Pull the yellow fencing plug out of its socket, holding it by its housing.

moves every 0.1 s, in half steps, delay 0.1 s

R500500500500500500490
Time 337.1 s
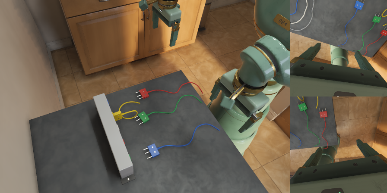C555 R519631414500600500450500587110e540565484 L560629328500600500451500587110e629591315

R490504478498500506500
R475508446494502515489
R461514418489504521500
R453518402486506527488
R449520396486506529500
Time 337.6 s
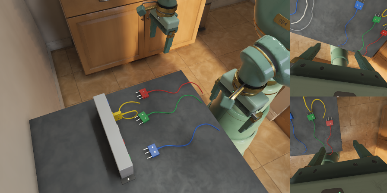C555 R515633405491600496451499587089e540569477 L560629328500600500451500587110e629591315

R449520396486504529489
R448522398485504531500 L502498501
R448524398485506531494
R446530401485506531500
R445534403485504531500
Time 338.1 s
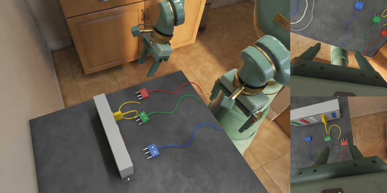C555 R500640375465592484457499590060e541578455 L560629328500600500451500587110e629591315

R451540416486504529500
R456546434486504527500
R469538461490502519500
R487518484
R497502497498500504500
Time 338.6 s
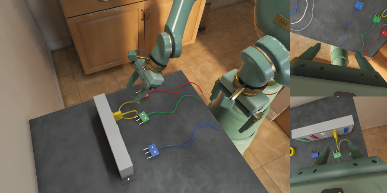C555 R490650358447581477460500592060e546581435 L560629328500600500451500587110e629591315

hold
hold
L500502500
Re493500506 L500506500e498500488
R499498502e490508509 L502512501e498502480
Re491516511 L500516500e497508477
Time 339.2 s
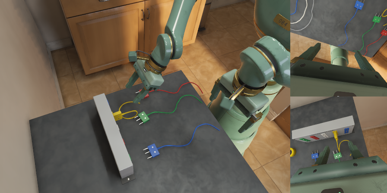C555 R490650358446581477460500592060e545581434 L560629328500600501451500587110e629591314

Re493522512 L500522500e497512477
Re493526512 L500528500e496516479
Re492530514 L502532501e498522480
R503498499e490532513 L500536500e496526479
Re490536513 L500540500e496528479
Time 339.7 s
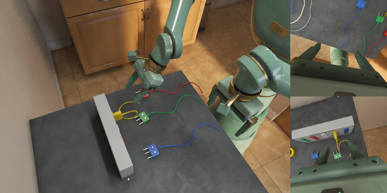C555 R490650358446581476460500592060e543586437 L560636328500600500451500587110e628594308

Re489536511 L500542500e496528479
Re489536511 L502542501e496530479
Re490536509 L500542500e495530481
Re490536509 L500544500e495530481
Re489536506 L502542501e495530481
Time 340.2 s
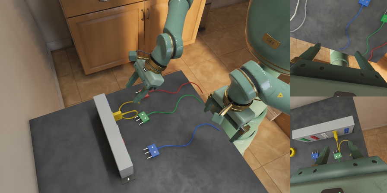C555 R490650358446581476460500592060e540596440 L560648328500600500451500587110e627602303

Re490538504 L502538501e493530480
R500500500e490534502 L500534500e493526480
Re490528502 L500532500e493520482
Re493522501 L500528500e494514484
Re496520500 L500522500e495508485
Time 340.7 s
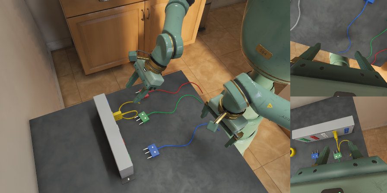C555 R490650358446581477460500592060e538605442 L560657328500600500451500587110e626609298

R501502498 L500514500e495502487
L500508500e495496487
L502504501e496492490
Le499494493
hold
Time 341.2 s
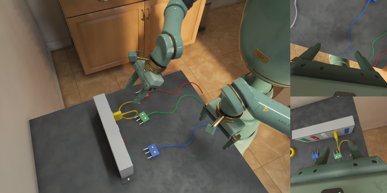C555 R490650358446581477460500592060e537608442 L560661328500600500450500587110e624609295

R502500501
hold
R500502500500500500492
R492516494
R482534486500500500487
R475546483
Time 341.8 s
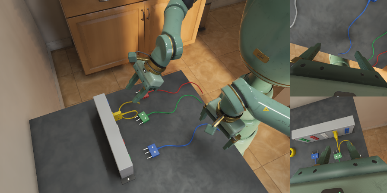C555 R489651357446581477460500592052e537608441 L560661328500600500451500587110e624609294

R471550481500500500490
R471550481
R472550479497502501495
R471550481
R470548483
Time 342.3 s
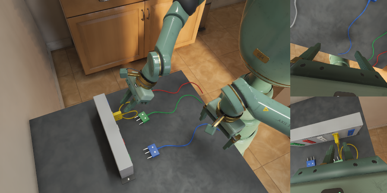C555 R483663353446581477460500592028e539608431 L560661328500600500451500587110e624609294

R472540488
R480528491
R487516495
R493510497
hold
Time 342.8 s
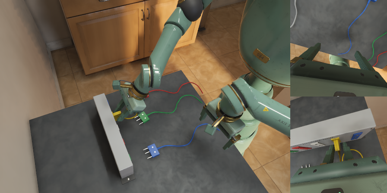C555 R476674349446581477461500592028e541605421 L560662328500600500451500587110e624609294

hold
hold
R501500503500500500472
hold
hold
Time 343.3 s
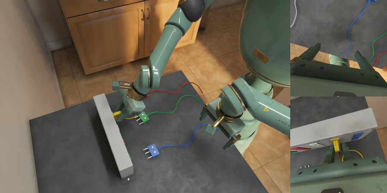C555 R476675348446581476460501592012e541605420 L560662328500600501451500587110e624609294

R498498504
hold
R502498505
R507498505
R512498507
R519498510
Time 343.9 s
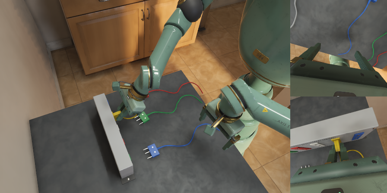C555 R476675348446581476460501592011e541605421 L560662327500600501451500587110e624609294

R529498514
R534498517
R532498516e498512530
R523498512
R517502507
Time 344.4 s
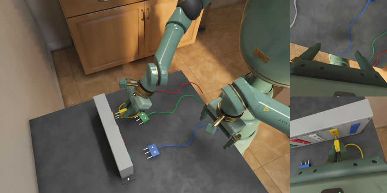C555 R482674351446581477461500592011e541609427 L560661328500600500451500587110e624609294

R514502504 L498500499
R509500504
hold
hold
L500500500
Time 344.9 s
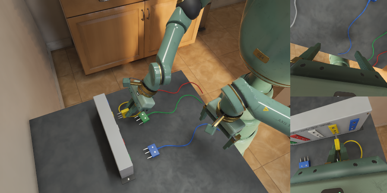C555 R484675352446581477461500592011e541610430 L560661328500600500450500587110e624609294

R502498496
R508502492502500496500
R515506485502500494500
R520516483503500493500
R520524484504500491500
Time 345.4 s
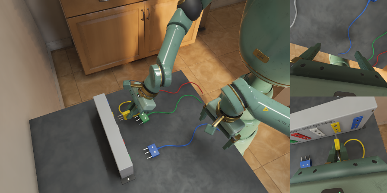C555 R485675351448582477461500592011e542610427 L560662328500600500451500587110e624609294

R513526490503500493500
R507522494502500494500
R504516500
R502510501501500498500
hold
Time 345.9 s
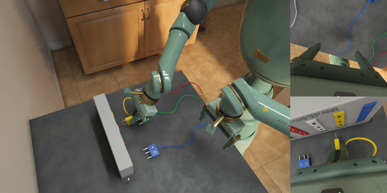C555 R488682348452586480461500592011e544609421 L560662328500600501451500587110e624609294

R500502500
R500500500
hold
R502498501500500500521
hold
hold
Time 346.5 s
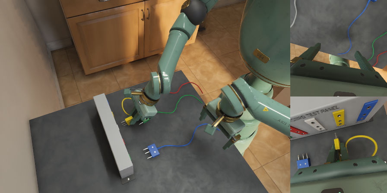C555 R488682348453586480461500592028e545609420 L560662328500600501451500587110e624609294

R500500500
R502498501500500500513
R507486503
R515472506500500500511
R526454511
